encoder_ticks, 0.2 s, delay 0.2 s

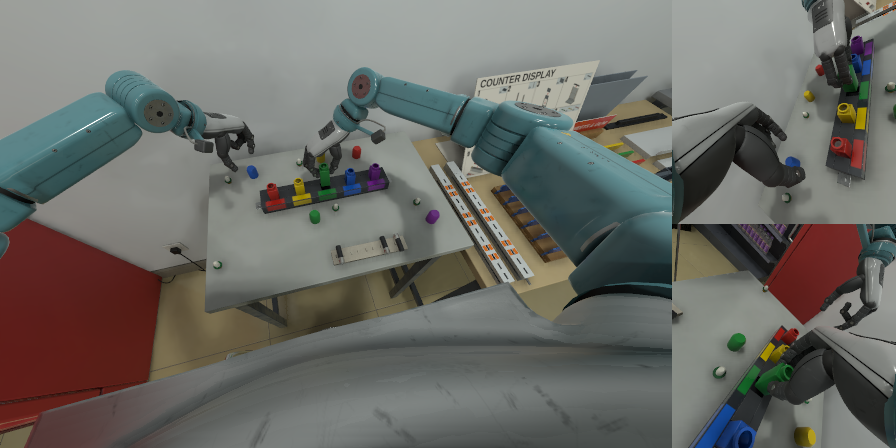R joints 77 26 -78 66 104 -64 -60, 551 -89 96, 0 1 -100, 0 100 1, 21, tips 16 28 124, 21 65 125, 4 64 126. L joints 81 33 -77 85 69 -56 13, 592 105 152, 0 0 -100, -77 64 0, 32, tips 15 -14 124, 15 -79 125, 7 -44 74. Torso joints 312. Base. Camera 131 -16 551, 48 -12 -87, -25 -97 0
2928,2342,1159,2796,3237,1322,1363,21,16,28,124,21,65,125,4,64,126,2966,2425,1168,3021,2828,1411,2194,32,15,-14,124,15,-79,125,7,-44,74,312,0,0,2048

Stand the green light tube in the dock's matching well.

2921,2335,1158,2782,3240,1320,1336,6,17,43,120,21,57,122,4,58,123,2978,2427,1150,3021,2835,1422,2199,33,15,-14,124,15,-80,125,7,-44,74,313,0,0,2048
